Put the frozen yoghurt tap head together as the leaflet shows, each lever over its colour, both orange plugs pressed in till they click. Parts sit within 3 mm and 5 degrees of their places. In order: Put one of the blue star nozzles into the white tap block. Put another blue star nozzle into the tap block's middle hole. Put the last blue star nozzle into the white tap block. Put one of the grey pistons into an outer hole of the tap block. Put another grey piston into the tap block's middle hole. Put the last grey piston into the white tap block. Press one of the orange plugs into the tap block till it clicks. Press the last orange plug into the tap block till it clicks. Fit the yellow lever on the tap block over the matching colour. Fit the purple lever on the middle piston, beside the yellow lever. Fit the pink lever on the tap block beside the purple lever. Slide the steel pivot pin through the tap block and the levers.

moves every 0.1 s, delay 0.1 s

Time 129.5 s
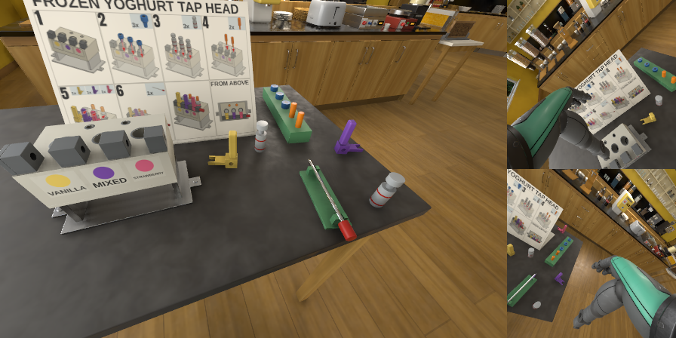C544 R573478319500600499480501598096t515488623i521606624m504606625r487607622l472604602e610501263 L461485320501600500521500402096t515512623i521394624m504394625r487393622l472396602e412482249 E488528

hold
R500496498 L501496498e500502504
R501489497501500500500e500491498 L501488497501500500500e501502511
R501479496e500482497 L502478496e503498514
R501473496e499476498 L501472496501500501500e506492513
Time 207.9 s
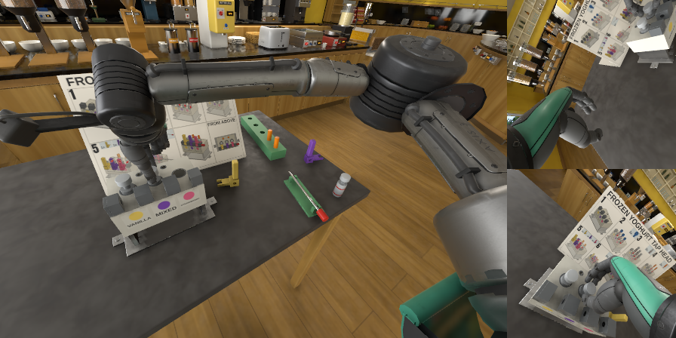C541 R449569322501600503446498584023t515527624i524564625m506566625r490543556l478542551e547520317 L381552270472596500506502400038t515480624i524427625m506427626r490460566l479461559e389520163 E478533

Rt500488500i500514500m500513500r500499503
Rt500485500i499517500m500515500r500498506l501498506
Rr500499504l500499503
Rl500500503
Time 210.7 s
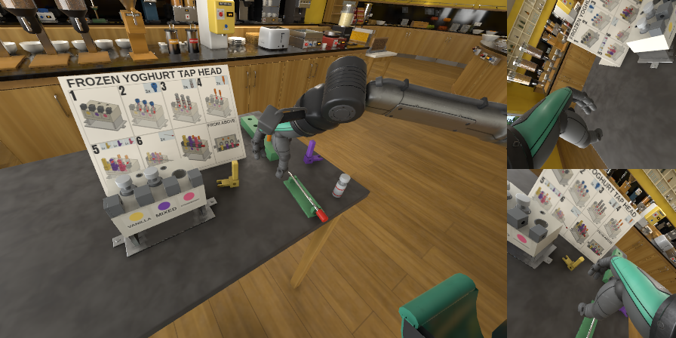C541 R516571336500600502446499584058t515510624i523584625m506584625r490541566l478539560e612534285 L381552271472596500506502400038t515480624i524427625m506427626r490460566l479461559e389520163 E478533

R557511512
R557510511e521511455
R556510511499500500500e516511460
R556510512e510510464
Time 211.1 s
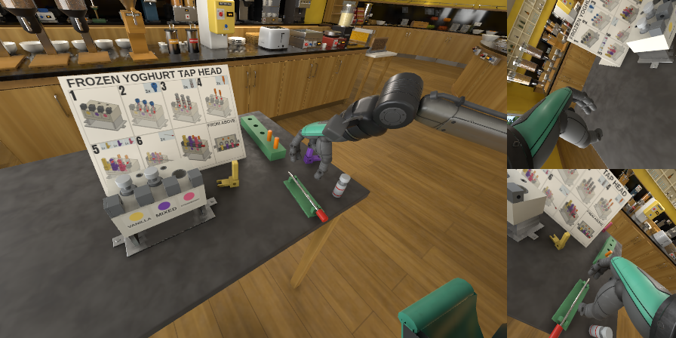C541 R539575341500600501446499584058t515510624i523584625m506584625r490541566l478539560e621538266 L381552270472596500506502400038t515480624i524427625m506427626r490460566l479461559e389520163 E478533

R555510512e507507469
R549510510
R537506508500500500500
R523504505
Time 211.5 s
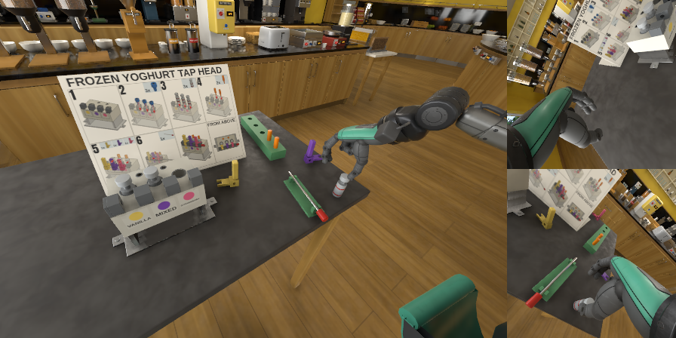C541 R560580345500600500446500584058t515510624i523584625m506584625r490541566l478539560e623540256 L381552270472596500506502400038t515480624i524427625m506427626r490460566l479461559e389520163 E478533

hold
hold
hold
R500499500
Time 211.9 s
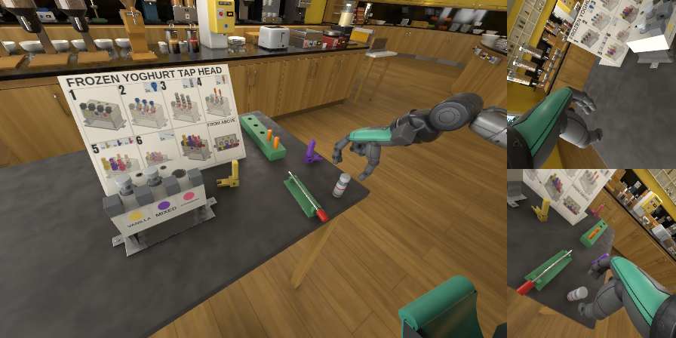C541 R564580346500600500446500584058t515510624i523584625m506584625r490541566l478539560e623540255 L381552270472596500506502400038t515480624i524427625m506427626r490460566l479461559e389520163 E478533

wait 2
R500500500
hold
R501505500t500505500i500495500m501495500
R502515501
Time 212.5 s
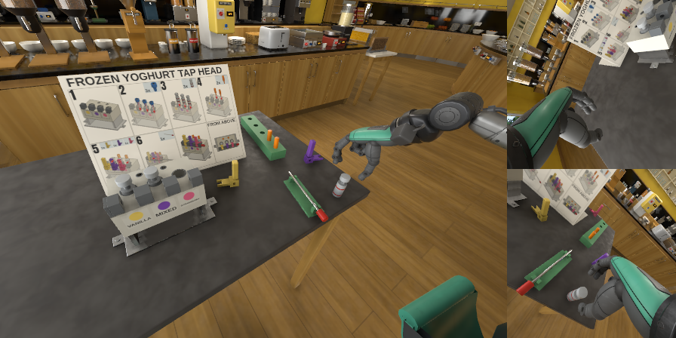C541 R565581346500600500446500584057t515511624i523583625m506583625r490541566l478539560e623540255 L381552270472596500506502400038t515480624i524427625m506427626r490460566l479461559e389520163 E478533

R503520502t500505500i500495500m500495500
R502520501t500504500i500495500m500495500
R501514500t500504500i500495500m500495500
R500509500t500504500i500495500m500495500
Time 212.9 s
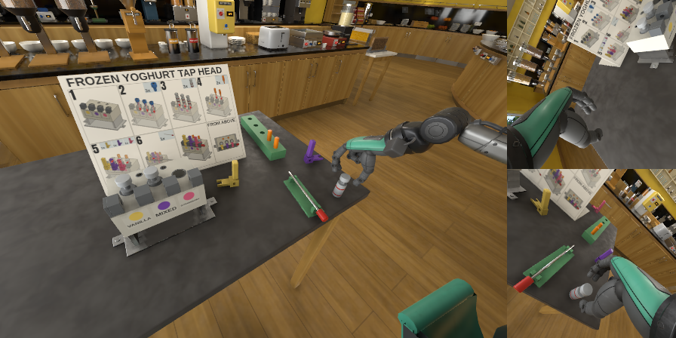C541 R565588347500600500446500584044t515517624i523576625m506576625r490541566l478539560e623540254 L381552270472596500506502400038t515480624i524427625m506427626r490460566l479461559e389520163 E478533

R500504500t500504500i500495500m500495500
Rt500504500i500495500m500495500
R500500500t500504500i500495500m500495500
Rt500504500i500495500m500495500
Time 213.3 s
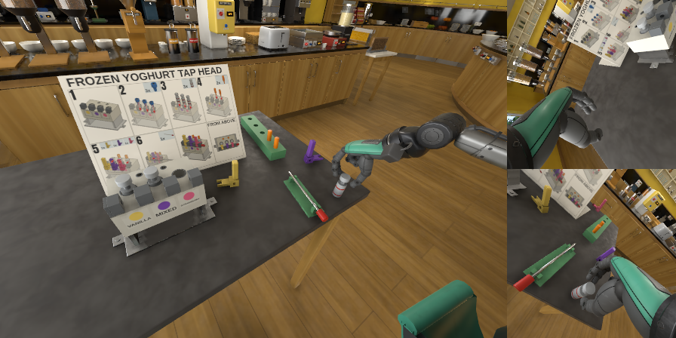C541 R565590347500600500446500584033t515521624i523569625m506569625r490541566l478539560e623540254 L381552270472596500506502400038t515480624i524427625m506427626r490460566l479461559e389520163 E478533

Rt500504500i500495500m500495500
Rt499505500i500495500m500495500
Rt499505500i500495500m500495500
Rt500505500i500495500m500495500
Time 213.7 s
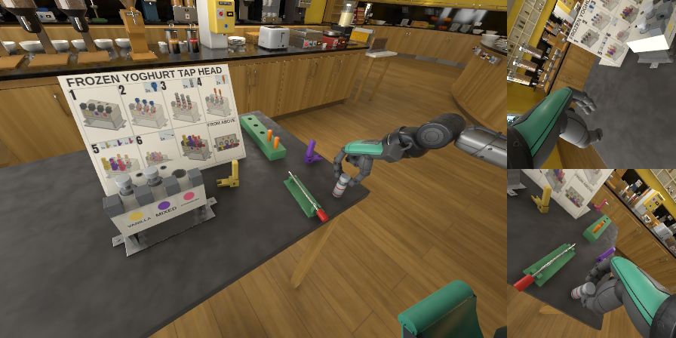C541 R565590347500600500446500584022t515526625i523563625m506563626r490541566l478539560e623540254 L381552270472596500506502400038t515480624i524427625m506427626r490460566l479461559e389520163 E478533

Rt500501500i500495500m500497500
Rt501507498i500498499m500497498
Rt502517495i499494497m499494496r500500497l501501498
Rt503526491i498490496m499490495
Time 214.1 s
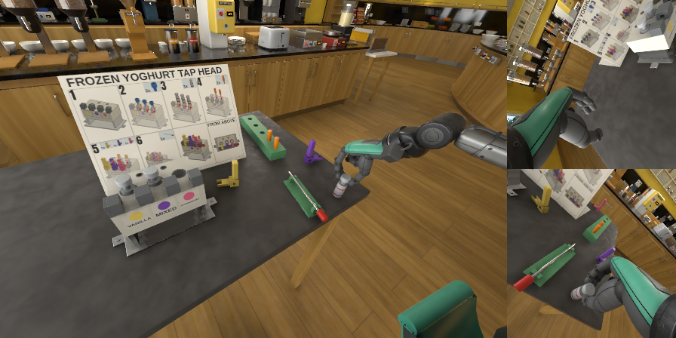C541 R565590347500600500446500584019t515528624i524562625m506562625r490541565l479539559e623540254 L381552270472596500506502400038t515480624i524427625m506427626r490460566l479461559e389520163 E478533

Rt502526491i498488496m499488495r500500497l501500497
R500498500r500500497l500500497
R499492499t502524492i498487496
R499483499r500500497l500500498
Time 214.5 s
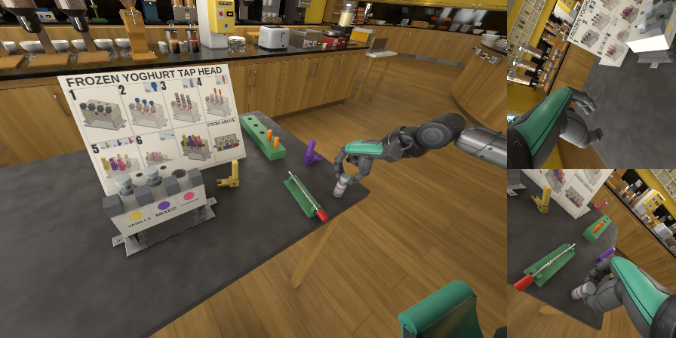C541 R565589347500600500446500584017t515530624i524561625m505561625r490541561l479540556e623540254 L381552270472596500506502400038t515480624i524427625m506427626r490460566l479461559e389520163 E478533

R492475498r500500497l501501498e499502505
R481469497e498503512
R467468495r500501497l500501498
R455472493
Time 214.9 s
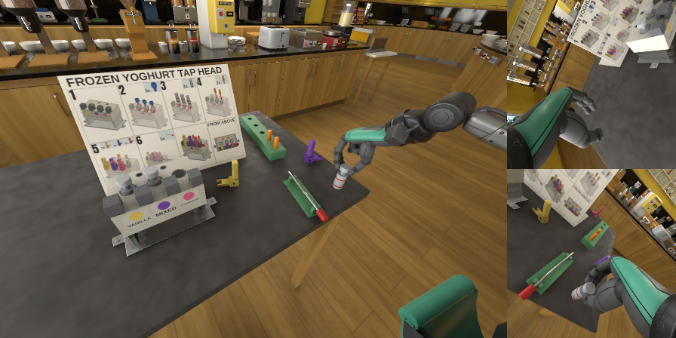C541 R558577346500600500446500584017t515530624i524561625m505561625r491541558l479541553e622540258 L381552270472596500506502400038t515480624i524427625m506427626r490460566l479461559e389520163 E478533

R448477491
R446479491r499501499l500501498
R446478491
R446478491
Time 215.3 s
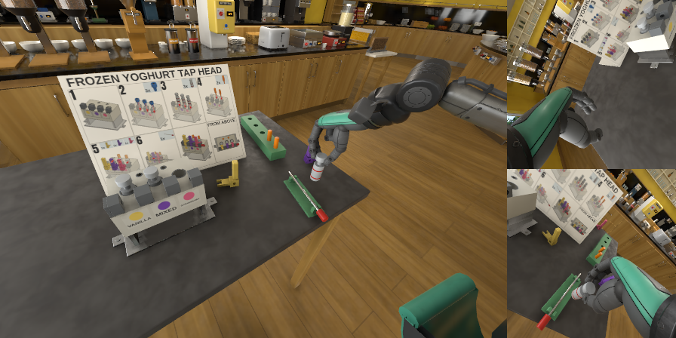C541 R536568342500600500446500584017t515530624i524561625m505561625r490542557l478542551e618536273 L381552270472596500506502400038t515480624i524427625m506427626r490460566l479461559e389520163 E478533

R446478491
R445478490i497487495r500501499
R445478491e468481543 Le500500500
R446478491
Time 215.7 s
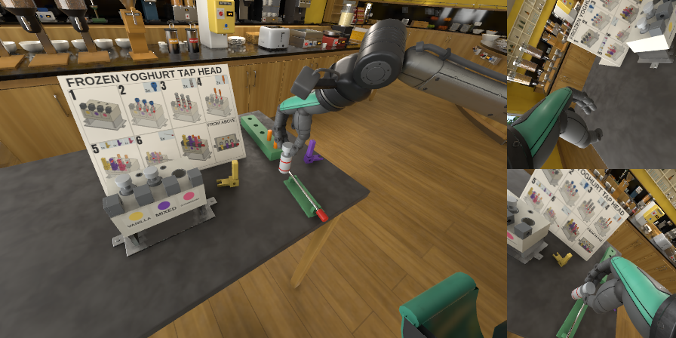C541 R514559338500600500446500584017t515529624i523561625m505561625r490543556l478542551e607530291 L381552270472596500506502400038t515480624i524427625m506427626r490460566l479461559e389520163 E478533

R447478491
R446478491
R446478491e452478530
R445478491500500501500e450475524
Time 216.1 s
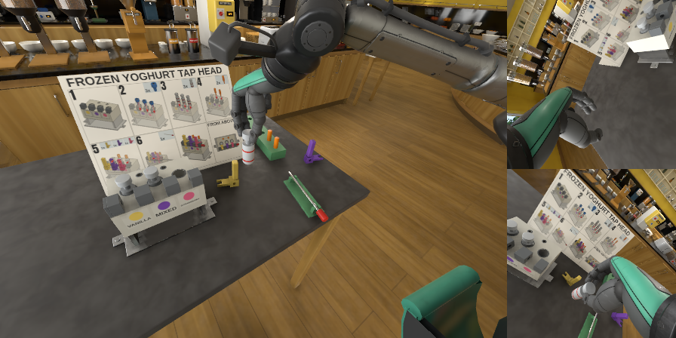C541 R492550334501600500446501584017t515529624i523561625m505561625r490543556l478542551e589521306 L381552271472596500506502400038t515480624i524427625m506427626r490460566l479461559e389520163 E478533

R445480491
R445483491
R447494491
R452513492t501524491
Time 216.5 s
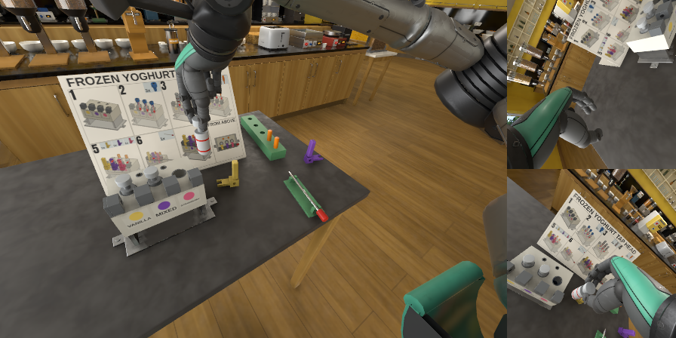C541 R469544330500600500446500584017t515529624i523561625m505561625r490543556l478542551e568513313 L381552270472596500506502400038t515480624i524427625m506427626r490460566l479461559e389520163 E478533

R466527494e470504507
R483529497e486506504
R495522499
hold
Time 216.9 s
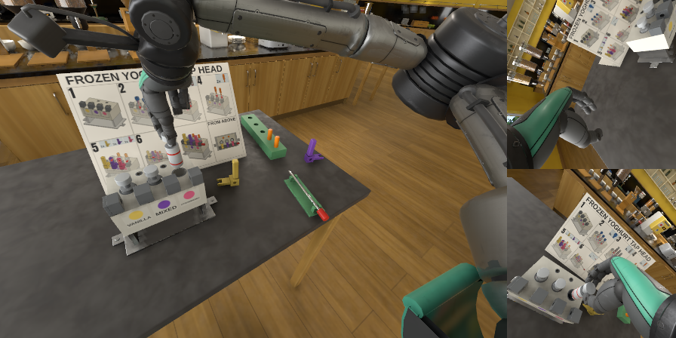C541 R460554328500600500446500584017t514529624i523561625m505561625r490543556l478542551e559514315 L382552270472596500506502400038t515480624i524427625m506427626r490460566l479461559e390520163 E478533

hold
R501499500
hold
hold
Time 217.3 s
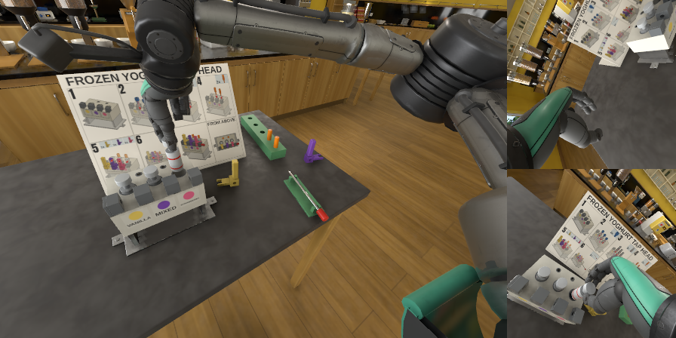C541 R460555328500600500446500584017t514529624i523561625m505561625r490543556l478542551e560515315 L381552270472596500506502400038t515480624i524427625m506427626r490460566l479461559e390520163 E478533

hold
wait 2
R501504501500500501500
R501508501500500502500
R501511501500500502500
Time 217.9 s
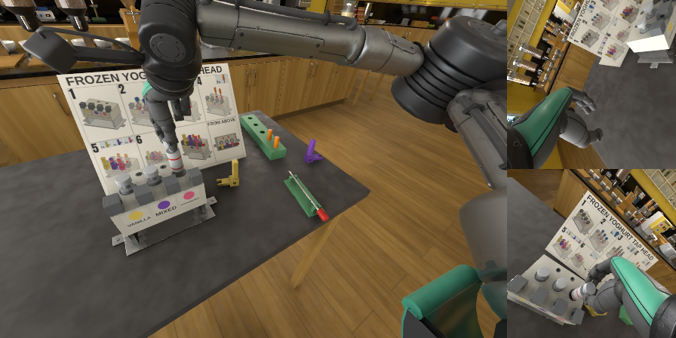C541 R460556329499600500446499584017t514529624i523561625m505561625r490543556l478542551e561516315 L382552270472596500506502400038t515480624i524427625m506427626r490460566l479461559e390520163 E478533

R500512500
R500514500
R500516500
R500518500
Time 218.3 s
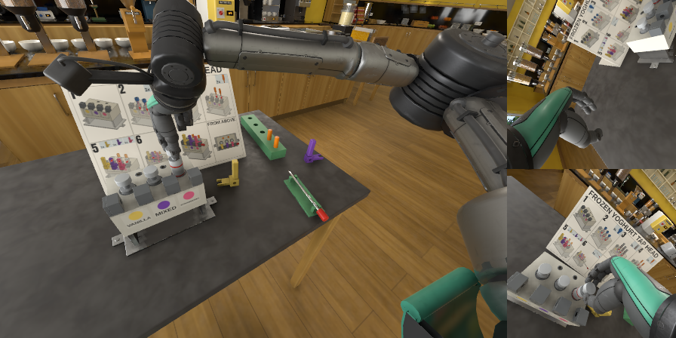C541 R460562329498600500446499584017t514529624i523561625m505561625r490543556l478542551e561519316 L381552270472596500506502400038t515480624i524427625m506427626r490460566l479461559e390520163 E478533

R500518500
R500515500
R500512499
R500506499e500500500
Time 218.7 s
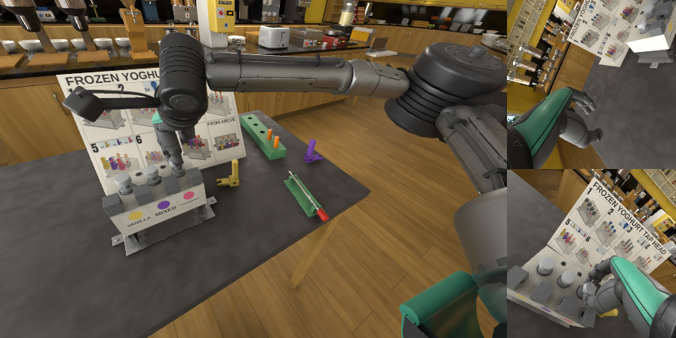C541 R460569329498600500446499584017t514529624i523561625m505561625r490543556l478542551e561522316 L381552270472596500506502400038t515480624i524427625m506427626r490460566l479461559e389520163 E478533

Re500496499
hold
hold
Rt501518494i499490496m500491496
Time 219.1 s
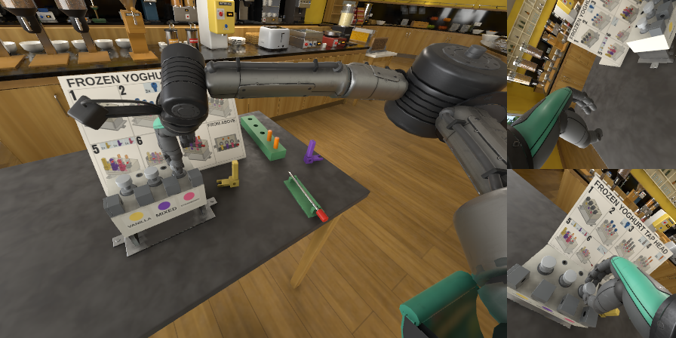C541 R460570329498600500446499584017t514529624i523561625m505561625r490543556l478542551e561521316 L381552271472596500506502400038t515480624i524427625m506427626r490460566l479461559e389520163 E478533

Rt500506499i500496499m500497499
Rt500499500i500501500m500501500
Rt500499500i499502500m500501500
R501500500t500499500i499502500m500502500
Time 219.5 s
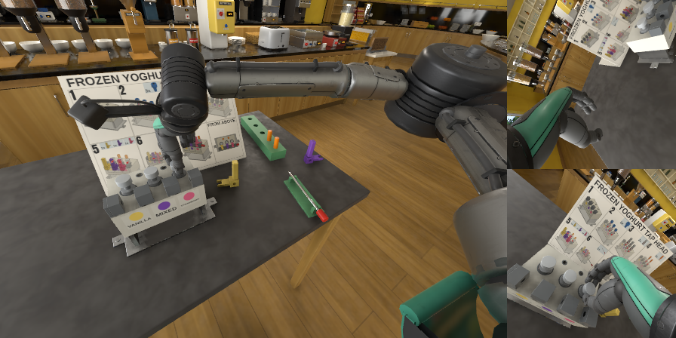C541 R460570329498600500446499584021t514527624i523563625m505563625r490543556l478542551e561521316 L381552271472596500506502400038t515480624i524427625m506427626r490460566l479461559e389520163 E478533

Rt500499500i500502500m500502500
Rt501495500i500507500m500507500r500499501l500499501
Rt501490500i500512500m500512500r500499502
Rt501489500i500513500m501513500r500498506l500499504
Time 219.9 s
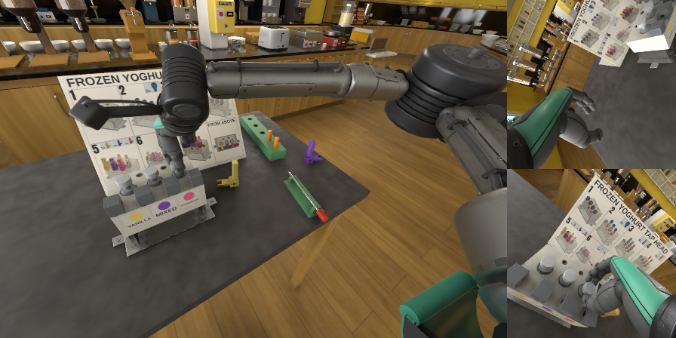C541 R460570329498600500446499584033t514522624i523570625m505570625r490542557l478541551e561521316 L381552271472596500506502400038t515480624i524427625m506427626r490460566l479461559e389520163 E478533

Rr500499504l500499504
Ri501504500l501499506
Rt500499500r500500502
Rl501499504
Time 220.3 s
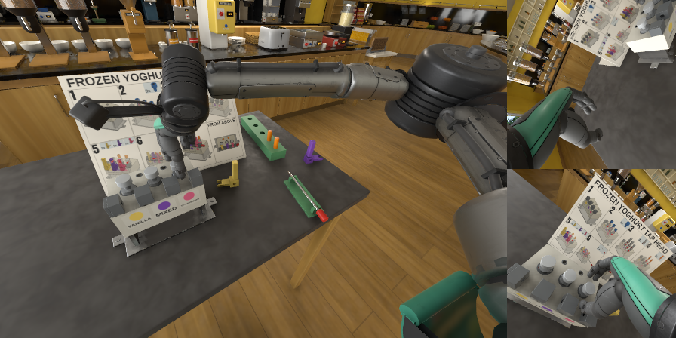C541 R460570329498600500446499584049t515515624i524579625m506579625r490541561l479540557e561521316 L381552271472596500506502400038t515480624i524427625m506427626r490460566l479461559e389520163 E478533

Rr500500502l500500502
Rr500500502l500500501
Rr500500502
R500498500r500500502
R500489500r500500502
R501480501
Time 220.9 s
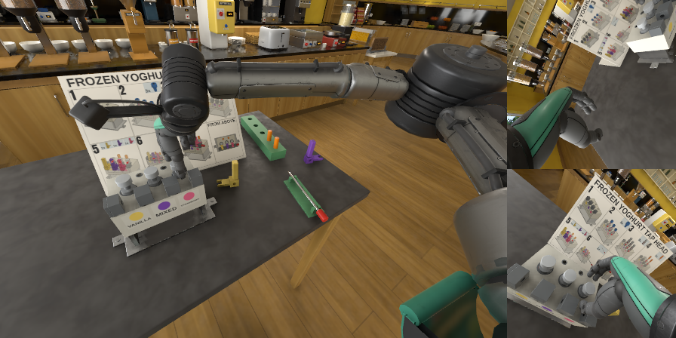C541 R460569329498600500446499584049t515515624i524579625m506579625r490541565l478539559e561521316 L381552271472596500506502400038t515480624i524427625m506427626r490460566l479461559e389520163 E478533

R507476506501498500500
R515480514500496500500
R526492526500494500500
R534505534500492500500
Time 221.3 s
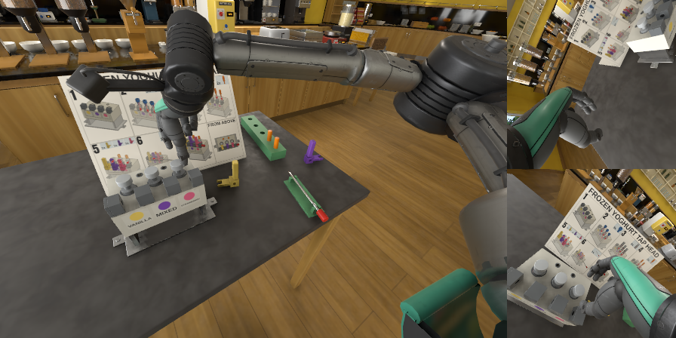C541 R464561333497600500443498582049t515515624i524579625m506579625r490541566l478539559e568520315 L381552271472596500506502400038t515480624i524427625m506427626r490460566l479461559e390520163 E478533

R538513538500491499500
R539514539500491499500e535512489
R538514539500491499500
R538513538500490500500
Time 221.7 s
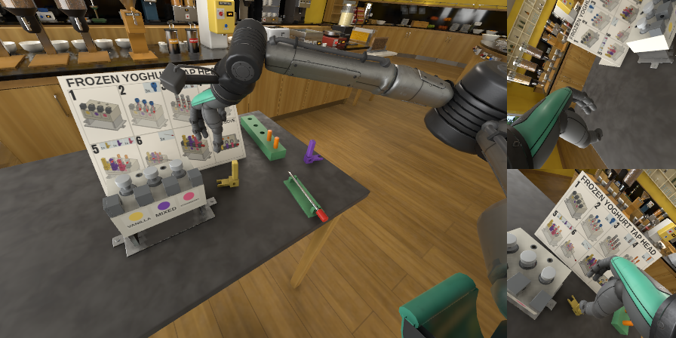C541 R479566349498600500433499574049t515515624i524579625m506579625r490541566l478539559e582526311 L381552271472596500506502400038t515480624i524427625m506427626r490460566l479461559e389520163 E478533

R538513538500490500500
R539513538501491499500
R538514538501491499500
R538514538500490499500
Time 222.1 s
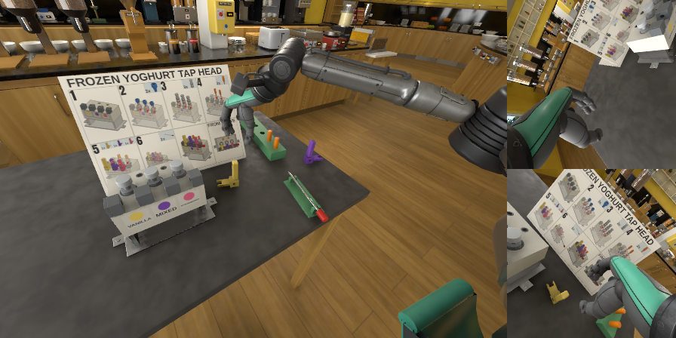C541 R495571364499600500424499565049t515515624i524579625m506579625r490541566l478539559e589531307 L381552271472596500506502400038t515480624i524427625m506427626r490460566l479461559e389520163 E478533

R538513539500490500500e504506498
R538513539501490500500
R538513538501491499500
R536513535500491499500
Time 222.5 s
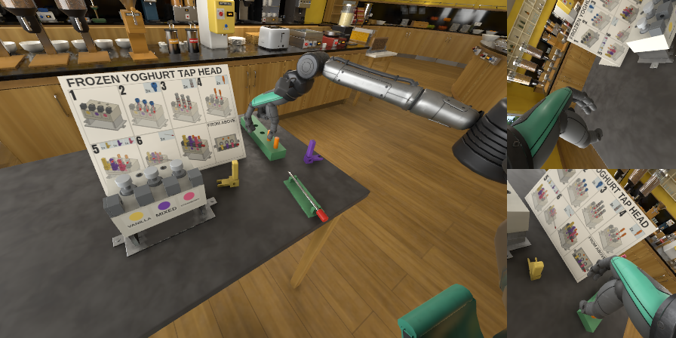C541 R510577380499600500416499554049t515515624i524579625m506579625r490541566l478539559e589534308 L381552271472596500506502400038t515480624i524427625m506427626r490460566l479461559e389520163 E478533

R528510528501493499500
R520507520501495499500
R510503510
R504501503500499500500
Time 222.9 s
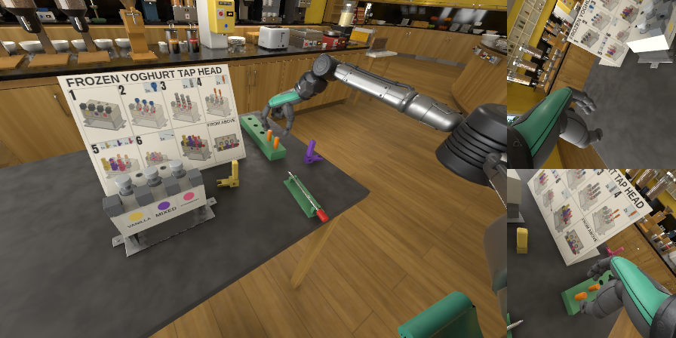C541 R521581391500600500411500546049t515515624i524579625m506579625r490541566l478539559e586537310 L381552270472596500506502400038t515480624i524427625m506427626r490460566l479461559e389520163 E478533

R500500500
hold
hold
R501511500t500506500i500494500m500494500
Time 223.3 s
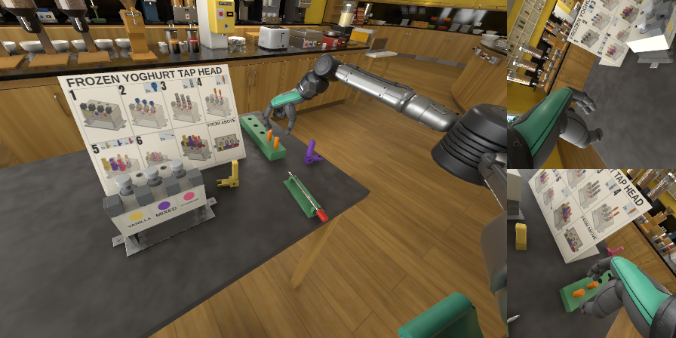C541 R521581391500600500411500546049t515515624i524579625m506579625r490541566l478539559e586537310 L381552271472596500506502400038t515480624i524427625m506427626r490460566l479461559e389520163 E478533

R503521501t500511500i500489500m500489500
R503524501t500512500i500488500m500488500
R502517500t500511500i500487500m500488500
R500511500t500510500i500488500m500488500
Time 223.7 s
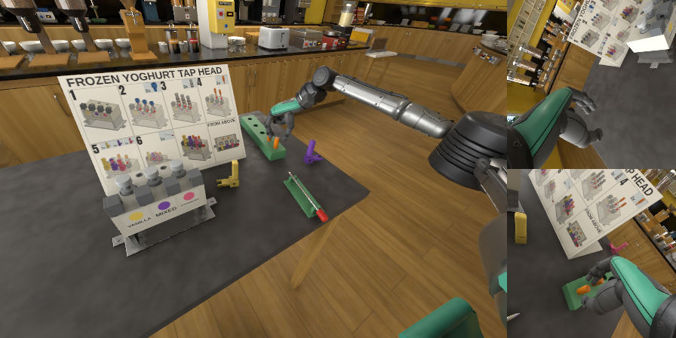C541 R522589391500600500411500546023t515527624i524565626m506566626r490541566l478539559e586540309 L381552271472596500506502400038t515480624i524427625m506427626r490460566l479461559e389520163 E478533

R500506499t500510500i500494500m500495500
R499502500t500503500i500496500m500495500
Rm500499500
R500500500t501509497i498493498m500493497r500500499l500500499
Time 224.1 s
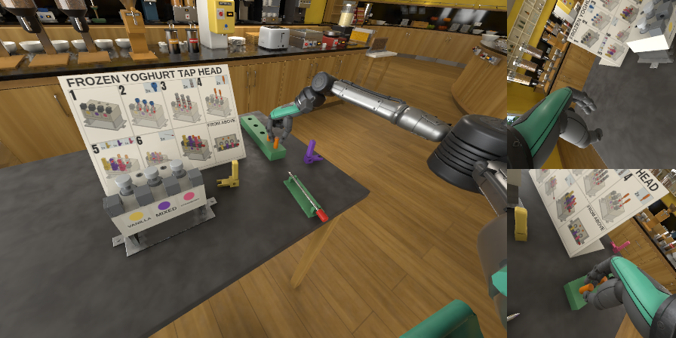C541 R522591391500600500411500546011t515533625i524558626m506559626r490541566l478539559e586540310 L381552271472596500506502400038t515480624i524427625m506427626r490460566l479461559e389520163 E478533

Rt502521492i497489496m499490495r500500497l501500497
Rt503527488i497486494m499487493
R500500500r500500497
Ri497485494m499487494r500500497l501500498
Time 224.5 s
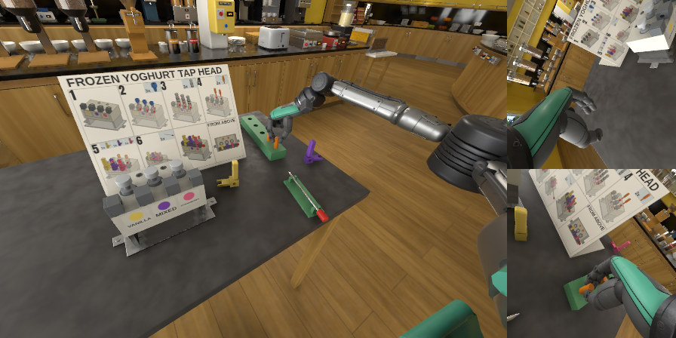C541 R522591391500600500411500546006t515536623i524557625m506557625r490540563l479539556e586540309 L381552271472596500506502400038t515480624i524427625m506427626r490460566l479461559e389520163 E478533

Ri497485494l500500498
Rr500500497l500500498
Rm501488494l500500498
Rt503524490r500501497l500501498
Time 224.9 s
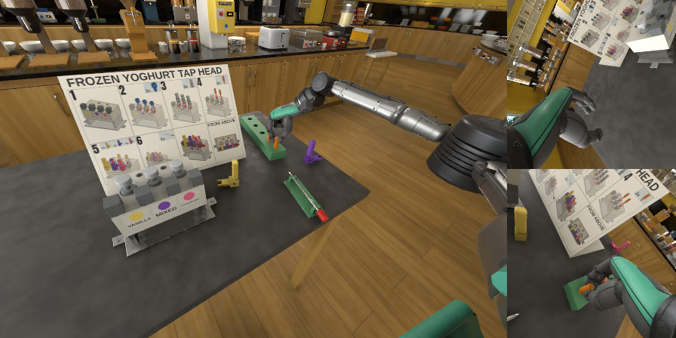C541 R522591391500600500411500546005t515536623i524557626m505556625r490540560l479539554e586540310 L381552271472596500506502400038t515480624i524427625m506427626r490460566l479461559e389520163 E478533

hold
R500499499t501522491i497486494m499490495r500501498l500501498
R500496499t501520492i497487495m499491495e500495501
R500488499t500512496i498491497m500495498r499501498l500501499
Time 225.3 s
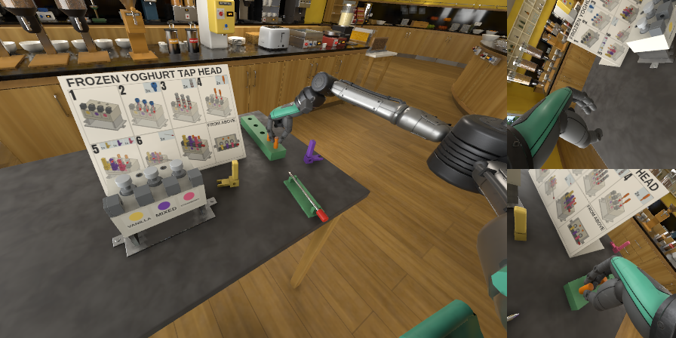C541 R522591391500600500411500546005t515536623i524557626m505556625r490541557l478541552e586540309 L381552270472596500506502400038t515480624i524427625m506427626r490460566l479461559e389520163 E478533

R500479499t500511497l500501499
R498470498r499501499
R495465495i498492497r500501499
R483465487500503500500
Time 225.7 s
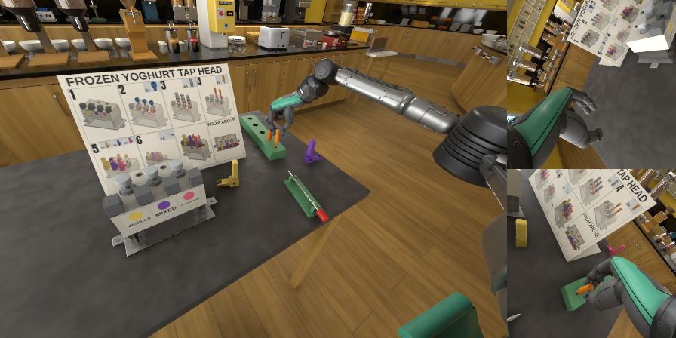C541 R521580390500600500411500546007t514534624i524557626m506556625r490542556l478542551e586536309 L381552270472596500506502400038t515480624i524427625m506427626r490460566l479461559e389520163 E478533

R472470478500506500500m500495498r500501500
R463476471500507500500e504487497
R459479468500507500500t501514495i498492497e500486499
R457481466500508500500t501515495m500494497e495487502
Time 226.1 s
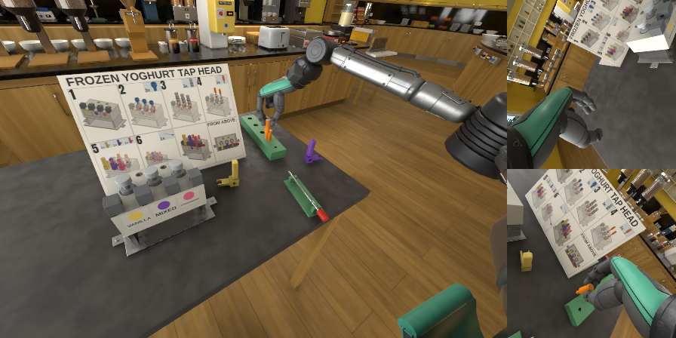C541 R508569380500600500416500554007t514535624i524557626m506556625r490543556l478542551e587531308 L381552270472596500506502400038t515480624i524427625m506427626r490460566l479461559e389520163 E478533

R457481466500508500500e491488504
R457483466499508500500t502516494i497491496m499493496e488488505
R457481467499508501500e485487506
R457481467500508501500t502517494i498490496e481486507
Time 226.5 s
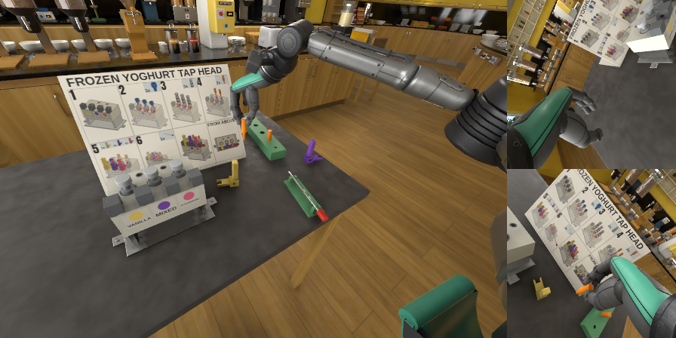C541 R490561366500600500422500563006t515535624i524557625m506556625r490543556l478542551e583526310 L381552270472596500506502400038t515480624i524427625m506427626r490460566l479461559e389520163 E478533

R457482466500508500500t503522491i497486494m500490495e476485508
R457481466500508500500t503525490i497485494m500489495e472484508
R457483466499508500500e467483508
R456487466500508500500t503525489m500488494e466483506
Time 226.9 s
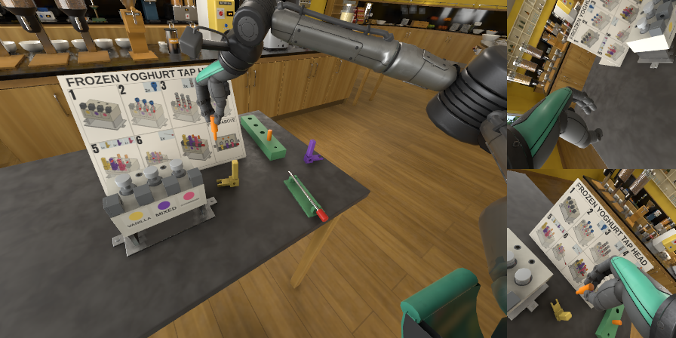C541 R472554352500600500430500571006t515536624i524557625m506556625r490543556l478542551e572519313 L381552270472596500506502400038t515480624i524427625m506427626r490460566l479461559e389520163 E478533

R455493465500508500500t503524490e463485505
R455499465500508500500t502521492i497486495m499489495e459485503
R455504465500508500500t502519492i497487495m499490495
R456508466500508501500t501516494i497489496m499492496
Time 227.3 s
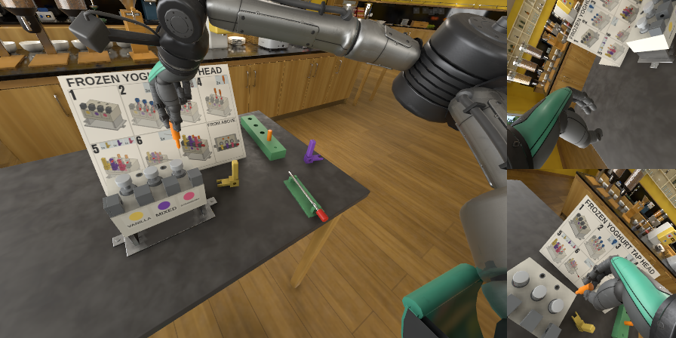C541 R454553338501600500438500579005t515536624i525557626m506556625r490543556l478542551e555513315 L381552271472596500506502400038t515480624i524427625m506427626r490460566l479461559e389520163 E478533

R459513468500508501500t501514495i497491496m500493497
R467513475500506500500t501512496m500494497
R477510483500504500500
R489505491t502515495i497490496
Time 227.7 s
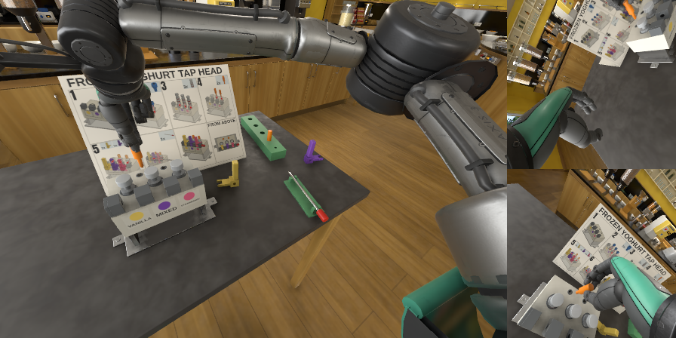C541 R440558327501600500446500584006t515535624i525557625m507556625r490543556l478542551e540513314 L381552271472596500506502400038t515480624i524427625m506427626r490460566l479461559e390520163 E478533

Rt502520493i497488496m499491496
Rt503523491i497487495m499490495
hold
Rt503521492
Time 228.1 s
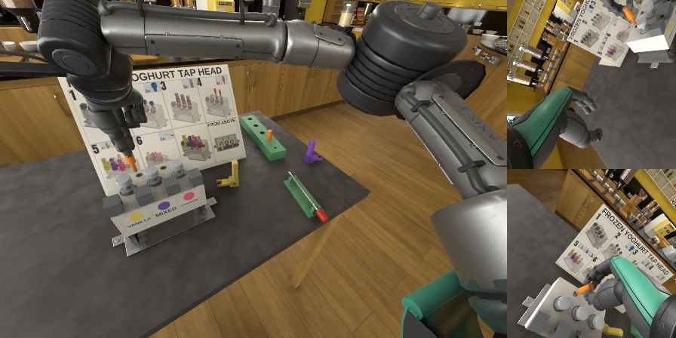C541 R439559326500600500446500584006t515536624i525556625m506556625r490543556l478542551e539513314 L381552271472596500506502400038t515480624i524427625m506427626r490460566l479461559e389520163 E478533

Rt502519493i496488495m499491496
Rt502518493
Rt502517494i497489495m500493496
Rt503516495i498489496
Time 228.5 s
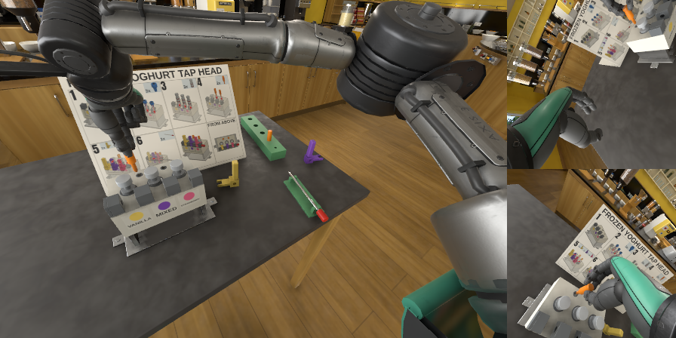C541 R439559326500600500446500584006t514535624i524557625m505556625r490543556l478542551e539513314 L381552271472596500506502400038t515480624i524427625m506427626r490460566l479461559e389520163 E478533

Rm500493497
R500500500t503518493m500492496
R501503500502501501500t502517494e503496499
R502506499504500501500t502515495m500493497
